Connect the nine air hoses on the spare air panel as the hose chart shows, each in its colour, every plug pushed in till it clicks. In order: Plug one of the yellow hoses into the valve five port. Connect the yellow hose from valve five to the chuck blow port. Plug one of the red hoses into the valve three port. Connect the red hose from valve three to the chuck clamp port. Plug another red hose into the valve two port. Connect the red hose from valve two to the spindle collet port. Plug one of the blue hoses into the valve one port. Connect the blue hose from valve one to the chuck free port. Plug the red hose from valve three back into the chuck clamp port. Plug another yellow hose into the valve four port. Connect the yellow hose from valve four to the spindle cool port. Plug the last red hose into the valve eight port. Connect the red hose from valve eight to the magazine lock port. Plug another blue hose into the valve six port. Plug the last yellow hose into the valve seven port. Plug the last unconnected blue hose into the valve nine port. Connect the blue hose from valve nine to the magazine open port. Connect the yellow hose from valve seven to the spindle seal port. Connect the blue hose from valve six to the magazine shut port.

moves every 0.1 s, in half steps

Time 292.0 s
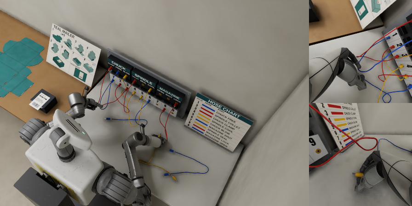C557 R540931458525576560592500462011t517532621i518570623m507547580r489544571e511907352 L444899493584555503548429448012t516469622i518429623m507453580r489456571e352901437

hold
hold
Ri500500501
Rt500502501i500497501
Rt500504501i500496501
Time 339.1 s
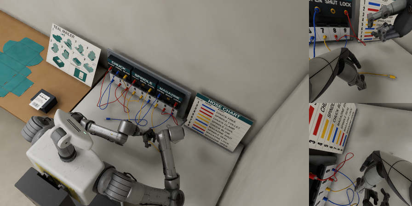C557 R554885446463558573558575469012t516531622i518571624m506547580r489544572e551884343 L529909433541576449437483424012t516469622i518429623m507453580r489456571e408890459

R560536396505480474500 L601512428513548483500e585466499
R557534398507480475500 L594516430511544482500e583466492
R557534398507482475500 L580528437509536484500
R551530406506484477500 L560538446506526487500
R539522428505488483500 L536540460
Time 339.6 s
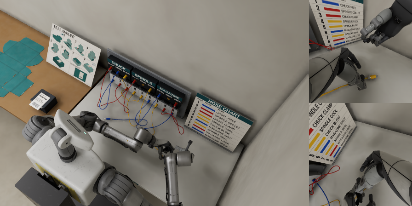C557 R569895419464562569577561485012t516531622i518571624m506547580r489544572e547880307 L552916416530577444413498451012t516469622i518429623m507453580r489456571e428883456

R525514453505494489500 L517534476499504496500
R510506478502498494500 L505518489
R500502494501500498500
hold
hold
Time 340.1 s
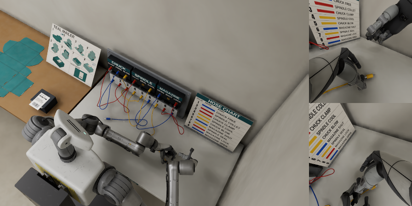C557 R573897413465563570581558488012t516531622i518571624m506547580r489544572e544879300 L554921413530576443412500453012t516469622i518429623m507453580r489456571e430885452

hold
hold
R494496500
R493496502
hold
hold
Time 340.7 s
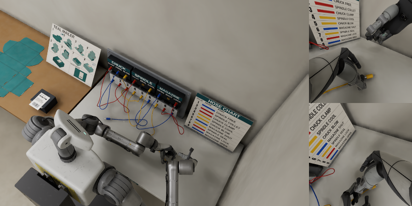C557 R573897413465563570581558488012t516531622i518571624m506547580r489544572e544879300 L554921412531576443412500453012t516469622i518429623m507453580r489456571e430885452

L504512485
L510524470e520500479
L513532460502500501500e526494480
L512536464e526492482
L509532474e521496483
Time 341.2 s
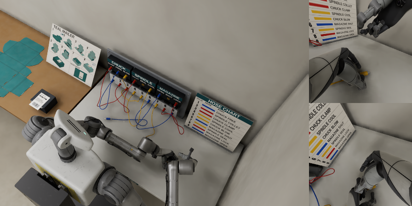C557 R573897413465563570581558488012t516531622i518571624m506547580r489544572e544879300 L557928406530577444412500453012t516469622i518429623m507453580r489456571e434885447

L504526487e514498487
L500512494e508498494
Le503498497
Li500501500
Lt500496499i500505498m500500499r500500499
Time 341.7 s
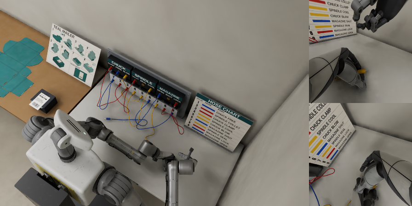C557 R573897413465563570581558488012t516531622i518571624m506547580r489544572e544879300 L558931404530577444412500453011t517468622i518430623m507453580r489456571e436884446

Lt500492498i501509497m500500496r500500497
Lt501487496i502513495r500500497
Lt501488497i502511496m500500497r500500497
Lt500492499i501507498m500500497r500500497
Lt499497500i500503500m500500497r500500497
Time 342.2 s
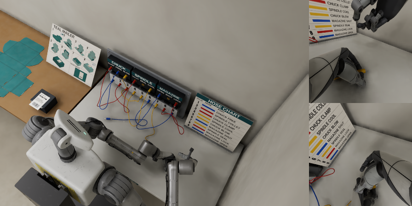C557 R573897413465563570581558488012t516531622i518571624m506547580r489544572e544879300 L558931404530577444412500453000t518462620i519437621m507453575r489456567e436884446

Lt500498500i500502500m500500497r500500497
Lt500497499m500500497r500499497
Lt500496499i501504499m500500497r500499497
Lt500496499m500500497r500499497
Lt500496499m500499497r500499498
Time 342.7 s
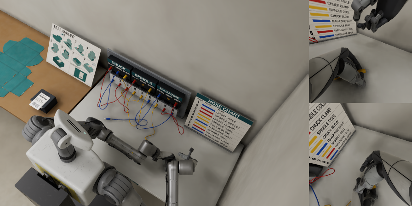C557 R573897413465563570581558488012t516531622i518571624m506547580r489544572e544879300 L558931404530577444412500452001t518462621i519437622m507453570r489455562e436884446

Lt500494499i500506498r500499499
Lt500492498i501507497m500499499r500498499
L496492501500498500500t500491497i501509496
L493470511499494502500t501490497i502510496e505480528
L488446522496488505500t500493498i501507497e502470546
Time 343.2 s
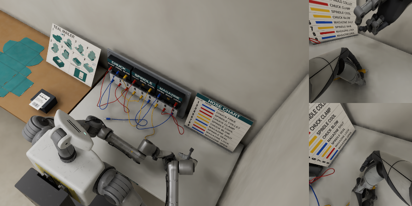C557 R573897413465563570581558488012t516531622i518571624m506547580r489544572e544879300 L557928405531577444414499450001t518461621i519437623m507452568r489453560e435883448

L479426538493480509500t500493498e493472548
L471418552490472512500t500491497i501508496e484480543
L463418567489464516500t501490496i502510495e479484540
L457426580487456517500t501488496i502511495e476490535
L453436589483452516500t501488496e473494530
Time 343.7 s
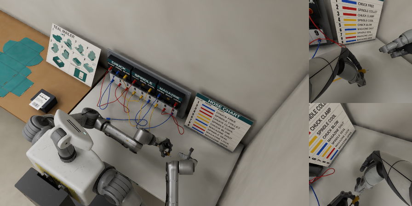C557 R573897413465563570581558488012t516531622i518571624m506547580r489544572e544879300 L549908422539576448434483426000t518461621i519437623m507452568r489453560e430879459

L449444594481448516500t501487495i502512494e472498526
L448448598479446515500t501487495i502513494e474498520
L448448598477446514500t501487495e477498516
L447450593476448512500t501487496e479500515
L445454593476446510500t501487496e476486533
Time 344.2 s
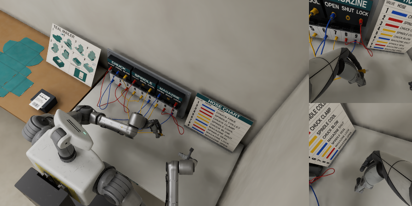C557 R573897413465563570581558488012t516531622i518571624m506547580r489544572e544879300 L537895447554571455477461411000t518461622i519437623m507452568r489453560e422879465

L444456590475446508500t501487495e473480538
L443456588474448503500t501487495e472490526
L439462585473448501500t501487495e470506510
L436466582471448498500t501487495e474518495
L435468578472448496500t501487495e476526483
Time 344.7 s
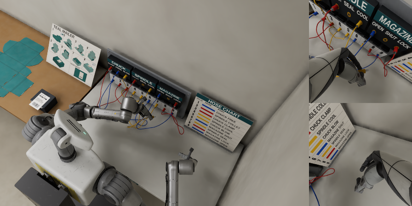C557 R573897413465563570581558488012t516531622i518571624m506547580r489544572e544879300 L522885470572561468518439423000t518461622i519437623m507451568r489453560e414880470

L434472575472448494500t501487495e476526481
L432476573474446491500t501487495e473524484
L430480572474446489500t501487495e471524486
L431480570475448485500t501487495e471524484
L433482571476448483500t501487495e474524480
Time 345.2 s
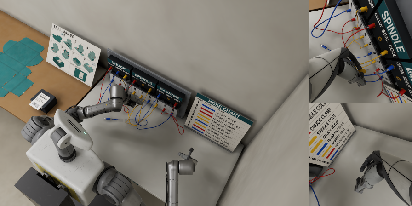C557 R573897413465563570581558488012t516531622i518571624m506547580r489544572e544879300 L506878490588548493540421454000t518461622i519437623m507452568r489453560e406886465

L438486574478450482500t501487495e479522480
L454494577482456483500t501487495e487516486
L485508579489468487500t501487495e499502498
L509518573494482492500t501487495e511494505
L521520560t501487495e522492502
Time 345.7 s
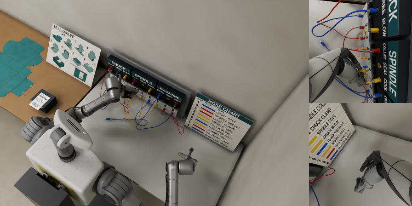C557 R573897413465563570581558488012t516531622i518571624m506547580r489544572e544879300 L501879510592538513540412476000t518461622i519437623m507451568r489453560e403889463

L519518543t501487495
L511510520t501487495
Lt501487495
Lt501487495
Lt501491497i502509496
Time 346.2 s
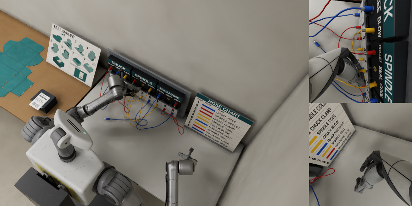C557 R573897413465563570581558488012t516531622i518571624m506547580r489544572e544879300 L503881514592538514540412476000t518461622i519437623m507451568r489453560e406888463

L498498499t500495498i501506498
hold
Lt500494498
Lt500494498
hold
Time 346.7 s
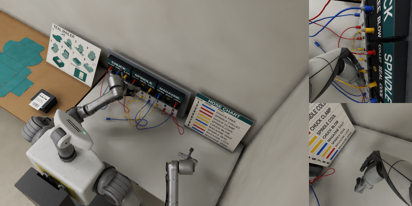C557 R573897413465563570581558488012t516531622i518571624m506547580r489544572e544879300 L503881514592538514540412475001t518461622i519437624m507451568r489453560e406888463

hold
hold
hold
hold
L500498506499496502500t501492497i502508496
L505496512497492503500t501488496i502513494m500500501r500501501
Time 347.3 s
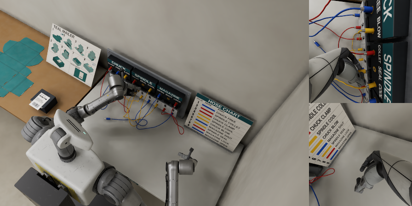C557 R573897413465563570581558488012t516531622i518571624m506547580r489544572e544879300 L504881515591539515541412477000t518461622i519437624m507451568r489453560e406888463

L509496513495490503500t501486495i502514493
L507496512495492503500t501486495i503514493
L505496512498494501500t501486495m500500499r500500499
L503498511t501486495
L503498511t501484494i502516492
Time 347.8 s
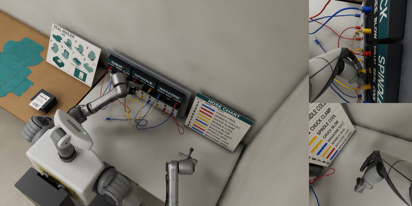C557 R573897413465563570581558488012t516531622i518571624m506547580r489544572e544879300 L506881519589541519544412481000t518460622i520437624m507452568r489454560e411885464

L503498511t502481492i502519490
L504498509t502478490i503522487
L504498507t503475488i504524485
L502498507t503472485i504526482
Lt504469483i506528480
